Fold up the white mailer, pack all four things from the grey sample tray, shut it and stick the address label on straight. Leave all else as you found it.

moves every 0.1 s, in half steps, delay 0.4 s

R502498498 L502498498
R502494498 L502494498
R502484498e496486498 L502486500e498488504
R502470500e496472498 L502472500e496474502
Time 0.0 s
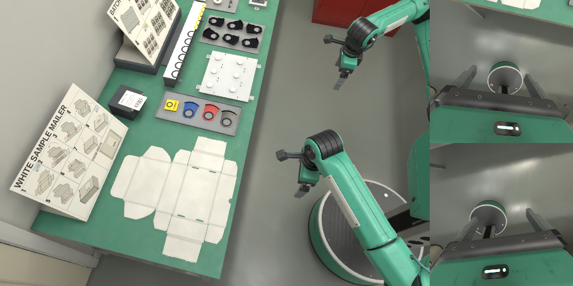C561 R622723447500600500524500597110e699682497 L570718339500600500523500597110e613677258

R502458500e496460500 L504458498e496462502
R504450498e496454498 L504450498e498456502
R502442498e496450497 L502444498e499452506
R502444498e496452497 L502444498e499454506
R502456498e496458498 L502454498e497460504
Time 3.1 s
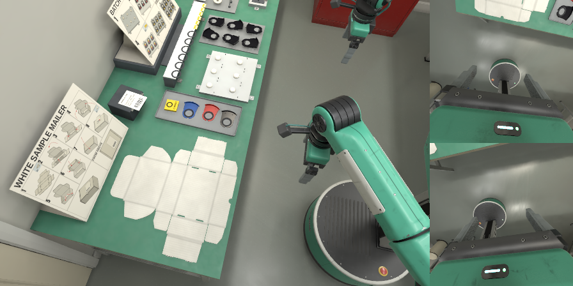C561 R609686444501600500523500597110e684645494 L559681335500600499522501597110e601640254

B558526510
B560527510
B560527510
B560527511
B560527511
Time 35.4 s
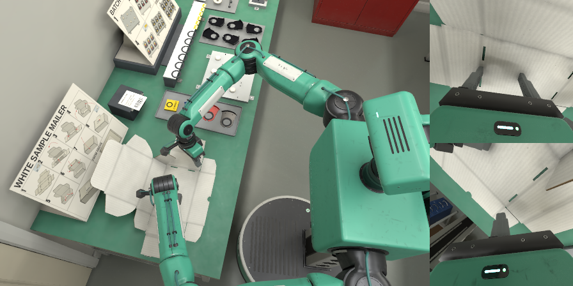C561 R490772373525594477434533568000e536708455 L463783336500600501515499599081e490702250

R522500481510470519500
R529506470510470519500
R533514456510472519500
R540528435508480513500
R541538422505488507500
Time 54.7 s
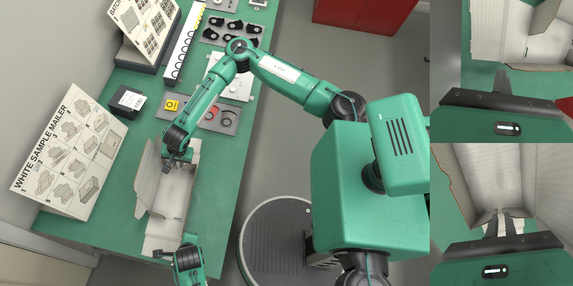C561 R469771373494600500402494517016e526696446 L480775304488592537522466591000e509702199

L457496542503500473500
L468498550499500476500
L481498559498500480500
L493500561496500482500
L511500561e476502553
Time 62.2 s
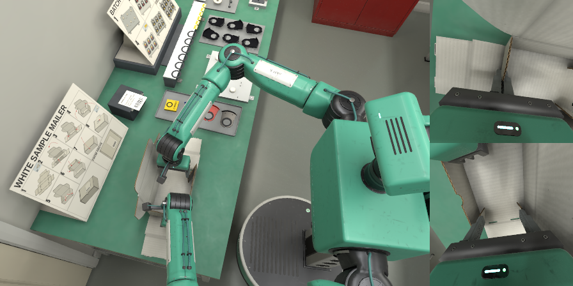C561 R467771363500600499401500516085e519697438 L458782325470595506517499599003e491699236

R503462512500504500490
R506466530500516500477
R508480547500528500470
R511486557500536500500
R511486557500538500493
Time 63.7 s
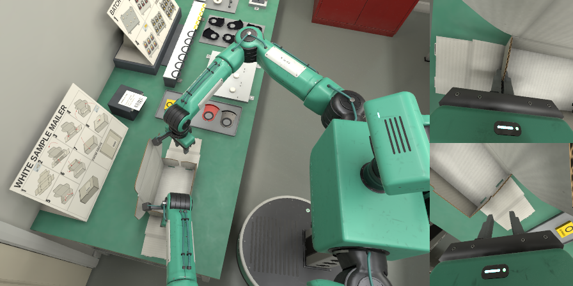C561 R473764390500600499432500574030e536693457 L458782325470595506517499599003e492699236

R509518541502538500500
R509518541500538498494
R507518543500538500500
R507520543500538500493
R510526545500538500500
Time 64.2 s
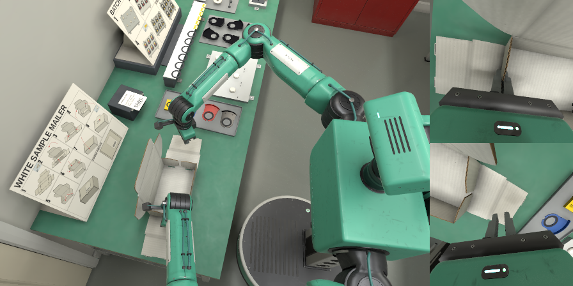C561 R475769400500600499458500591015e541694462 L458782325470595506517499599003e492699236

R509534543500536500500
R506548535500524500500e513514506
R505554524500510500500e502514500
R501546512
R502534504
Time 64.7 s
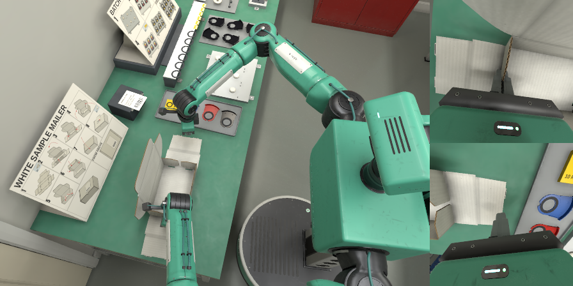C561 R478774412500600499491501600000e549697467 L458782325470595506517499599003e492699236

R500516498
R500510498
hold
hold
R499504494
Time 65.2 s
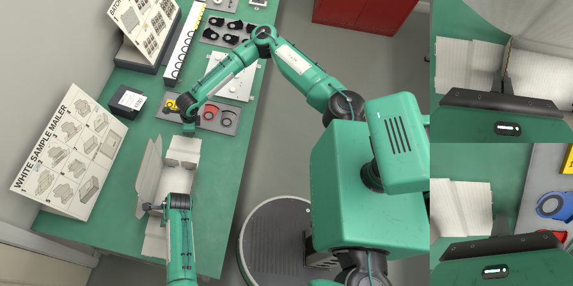C561 R479785417499600499499501600000e551700468 L458782325470595506516499599003e492699236

R499498488500500500500
R498498482
R498498480
R498498486
R499498490
R499498490500500500500
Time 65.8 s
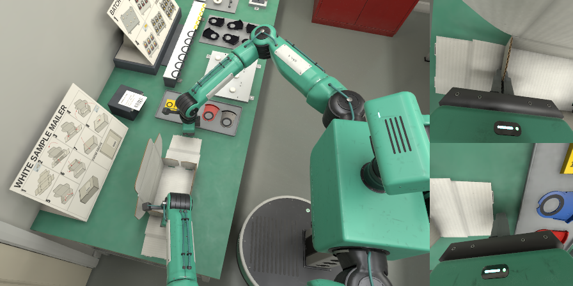C561 R478785416500600500499500600000e550700467 L458782325470595506516499599003e492699236

hold
hold
R499496492498500502500
R499494494498500504500
R499492494497500508500
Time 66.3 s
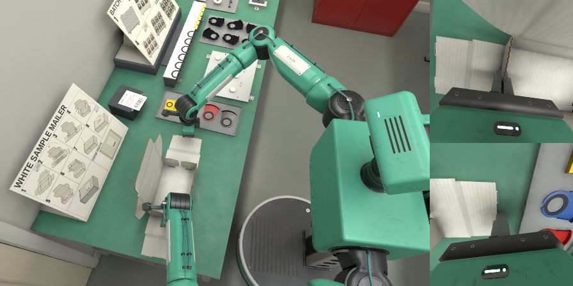C561 R478785414500600501500499600000e549700466 L458782325470595506517499599003e492699236

R499490492498500514500
R499490492498502516500
R499490490498506518500
R499490490498508520500
R501490490496510521500
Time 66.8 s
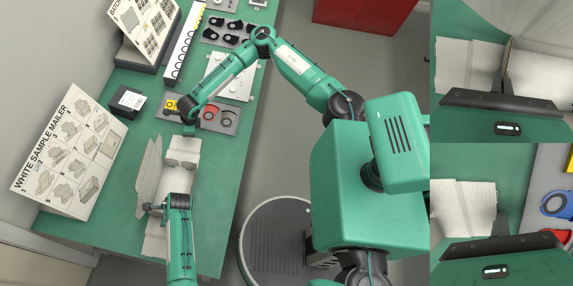C561 R478784414494600500501500600000e551700468 L458782325470595506517499599003e492699236

R501492490494512521500
R501494490492514519500
R501494490488516520500
R501492488482516518500
R501494488476514517500
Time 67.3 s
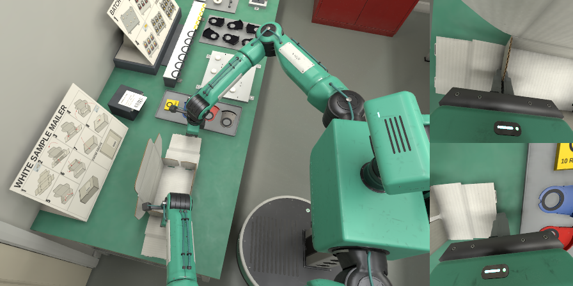C561 R478782414479598501508501600000e556700470 L458782325470595506517500599003e492699236

R501494488470512516500
R501494488465512514500e542500517
R501494488463508515500
R498494486461504513500
R498492486461500509500
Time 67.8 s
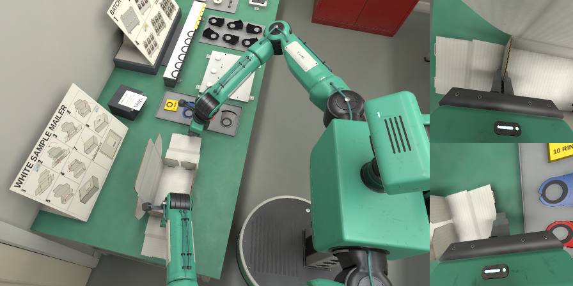C561 R478781413462592490522519596000e566702475 L458782325470595506517500599003e492699235

R493486489464492498500
R487480490469484490500
R484474488472478485500
R488470483472476485500 L502520498500500500500
R491462479472474485500
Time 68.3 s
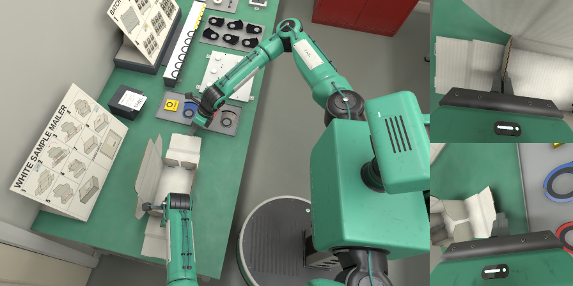C561 R478779412455581463522550584000e576702478 L458782325470595506516500599003e492699235

R492454471474476485500
R493446459480478484500e458498485
R492442447486482486500
R490446437493488491500
R490454431495494495500
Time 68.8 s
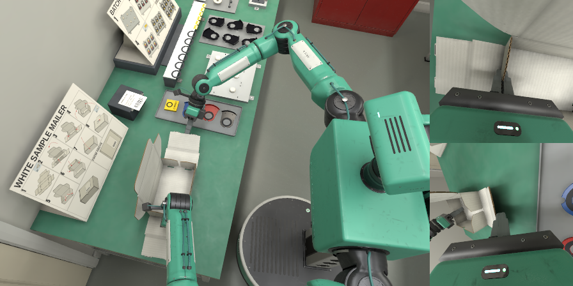C561 R475771408476574437513567573000e571704476 L458782324469595505516500599003e492699235

R489464427
R489472425500498498500
R489482427
R490490437e463496480
R495496460
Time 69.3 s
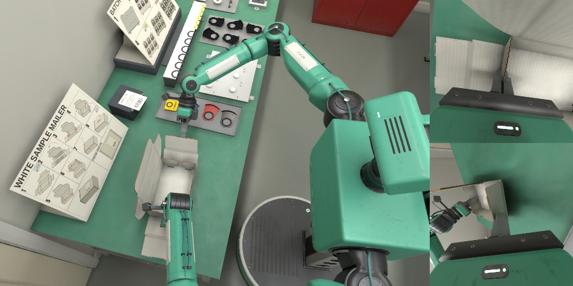C561 R472758392488570430512571569000e560702473 L458782324469595505516500599003e492699236

R498498484
hold
hold
R496500482502504504520
R490502467505506505540
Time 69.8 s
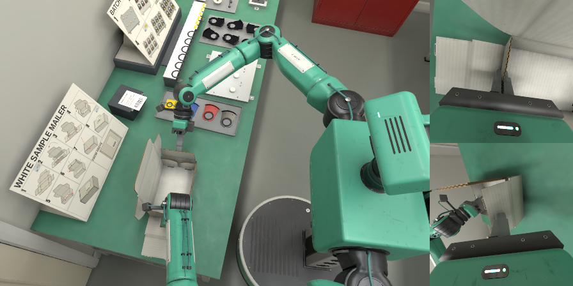C561 R470756380488570430512571570000e553701469 L458782324469595505516500599003e492699236

R488512465507510509540
R487526473509512511534
R488536481512514513500
R486538484518514514503
R488538487524514513500e472478483
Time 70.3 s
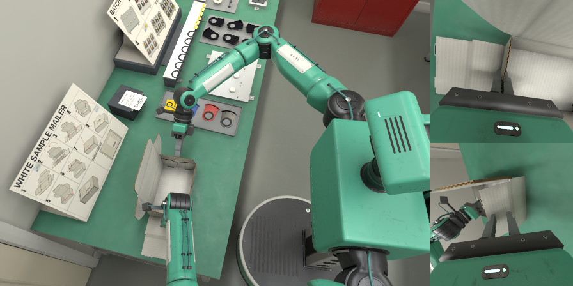C561 R469757375483572433512569571043e551701468 L458782324469595506516499599003e492699235

R487530492530514514500e468468482
R487524495532514514500
R488522497532512514495
R488522499534510514500
R488522499534510514494 L502520500
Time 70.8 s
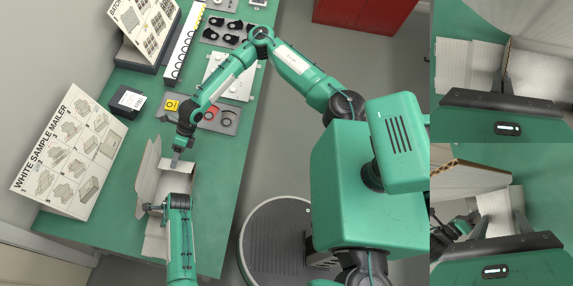C561 R466766372467579449513558581062e546697465 L458782324469595505516500599003e492699236

R488524501532508514500
R488524499530508516490
R488526503532506516500e466510468
R486524502530504516490e466510466
R486528504530504516486e468516466
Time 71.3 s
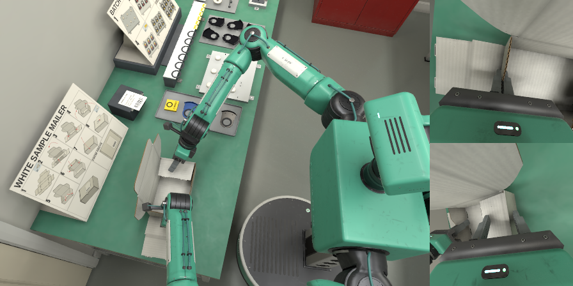C561 R463770373453585477516533593052e537695458 L458782324469595505516500599003e491699236

R488528501528502515500e470516467
R492532503521500510497
R495534507517500504494
R499526506
R501516506504500498490
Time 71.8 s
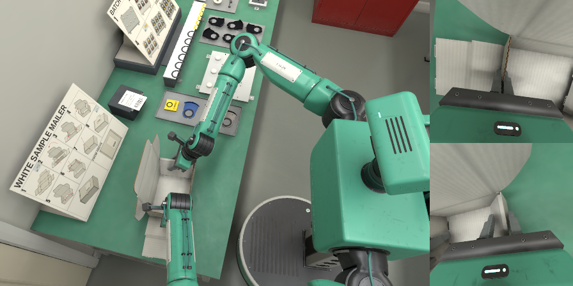C561 R461774375441581502517510598031e531696452 L458782324469595505516500599003e492699236

R501512508502500498490
R503512510502500498490
R503512510502502498490
R503512510503502496490
R503512508505502495490
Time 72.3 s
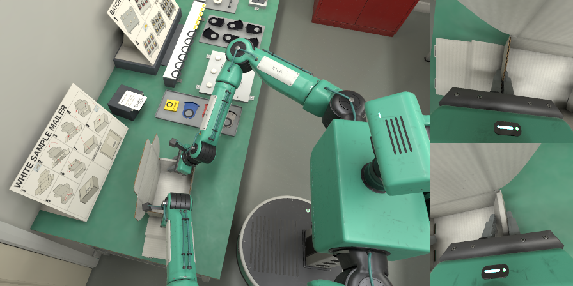C561 R460778376438578509516502599024e528699449 L458782324469595505516500599003e491699236

R503512508505502495490
R503512508505502495490
hold
hold
hold
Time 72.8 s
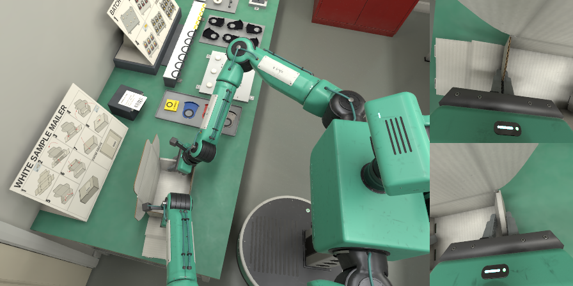C561 R460778376438578508516503599022e529699449 L458782324469595505516500599003e491699236

R503504510
R503498512
R503496510
R501498506504502498491
R500500504502502498492
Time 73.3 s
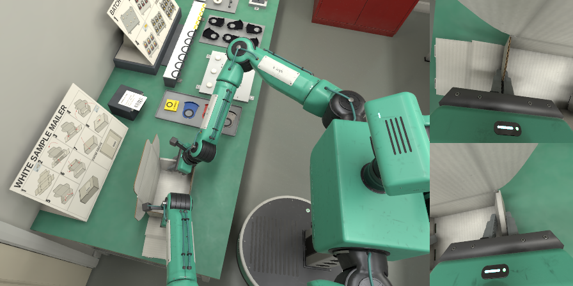C561 R460778376438578508516503599020e529699450 L458782324469595505516500599003e491699236

R500500504502502498493
R500500500502502498495
R500500500502502500495
R500500500502502500495
hold
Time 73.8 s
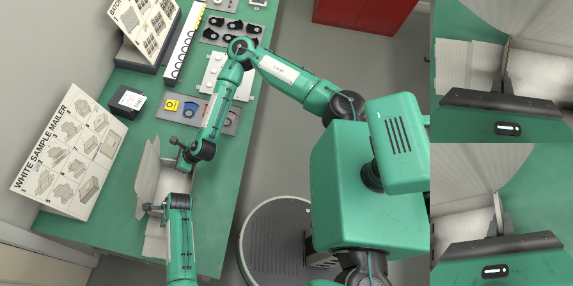C561 R460778377439579509516501599010e529698450 L458782324469595505516500599003e491699236

hold
R500516500
R500530500e493516489
R500538500e493518489
R500542500
R500538500498504498500
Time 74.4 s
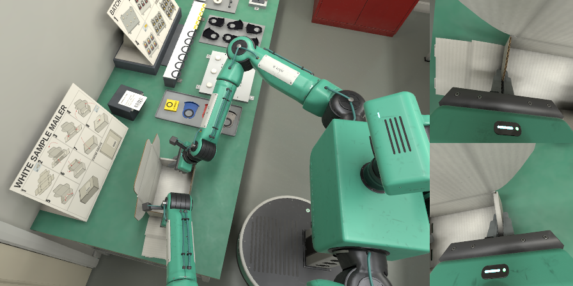C561 R460778377439578510516500599009e529698450 L458782324469595505516500599003e491699236

R500534500
hold
hold
R500530500
R500528500500504498505 L502518500500502500513
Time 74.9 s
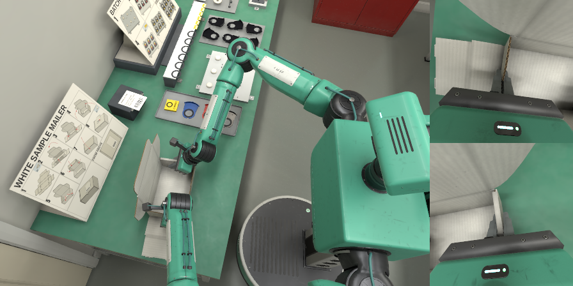C561 R460780377439578510515500599009e528699449 L458782324469595505516500599003e491699236

R500526500 L502514500
L502502500500500498518
L502482502
L500454504e499470494
R498520500500502502500 L500424500e501456488
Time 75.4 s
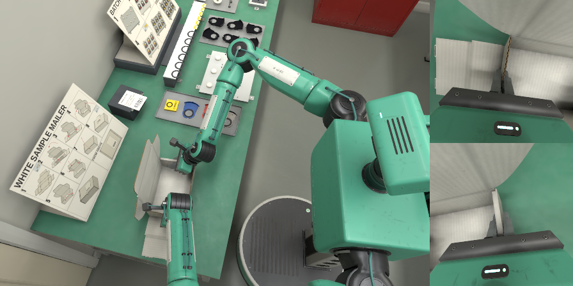C561 R460780377440579510516500599010e528699449 L458782324469595505516500599014e492699236

L502418498e501452488
L500424498e503460488
Re495512493 L497446478e507468475
L491472441500502498500e518482445
L489502413499506492492e524496431
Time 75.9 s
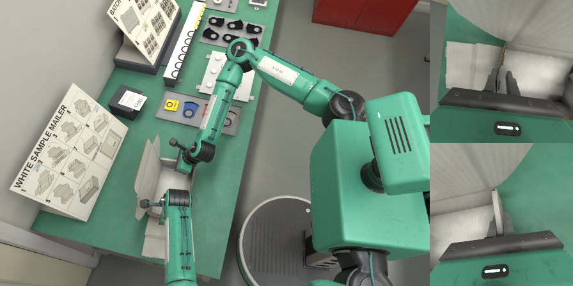C561 R460780377440579510516500599010e528699449 L458770324470595505516500599022e492691234

L493520406496510482500
L497532412493514475486
L500538415492516471500
L501544421492516471494
L501554425493516473500
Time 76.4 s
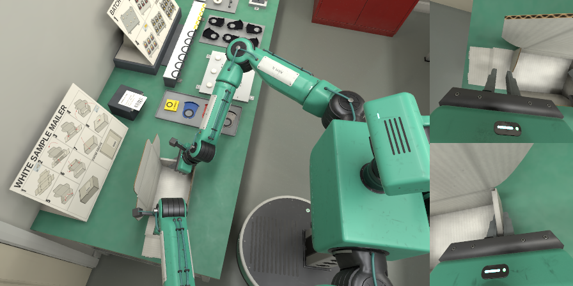C561 R460780377440579510516500599010e528699449 L457764310475597505520500598014e496687221

L501558441496512480500e508526485
L500556466e502522498
L498548486
L500536496
L500522500
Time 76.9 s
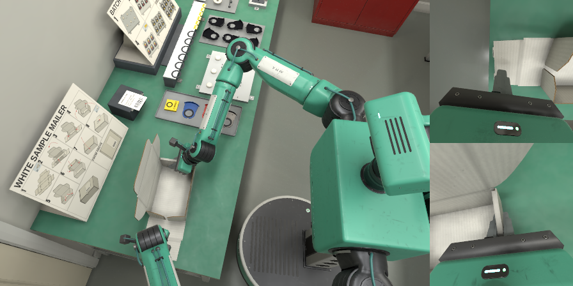C561 R460780377440579510516500599010e528699449 L456776290499600501533499594000e500693212

L500510500
L500510500500500498500
hold
hold
L502500498498496500500
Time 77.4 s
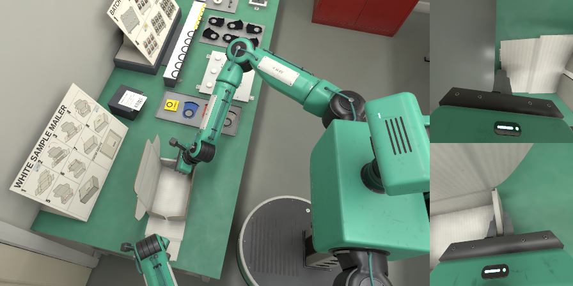C561 R460780377440579510516500599010e528699449 L456783288499600501533500594000e500696212

L503492492498494500500
L501492478
L498494468
L499504474
L499510490
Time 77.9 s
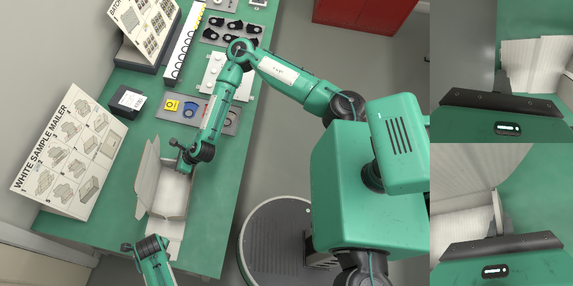C561 R460780377440579510516500599010e528699449 L456783288500600500532500595000e500696212

L500510502
L501504510
L502500514
L502500514
L501500512
